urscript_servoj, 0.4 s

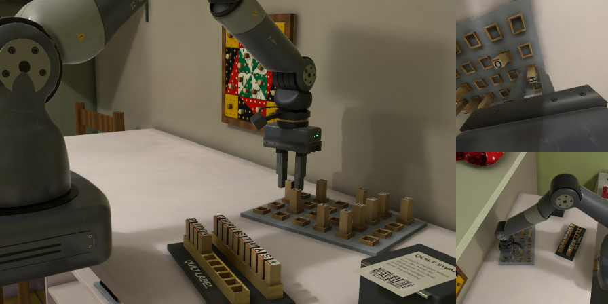R joints -11 64 61 0 54 -4, 620 111 49, 0 0 -100, -27 96 0, 31. Torso joints 580. Base. Camera -77 -730 351, 53 82 -21, 84 -54 1
servoj([-0.1958, 1.1246, 1.0731, -0.0005, 0.9429, -0.0732])
rq_move(184)
set_torso([0.580])
set_base([0.000, 0.000, 0.0000])

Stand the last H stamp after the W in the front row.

servoj([-0.1956, 1.1306, 1.0697, -0.0011, 0.9423, -0.0732])
rq_move(255)
set_base([0.000, 0.000, 0.0003])
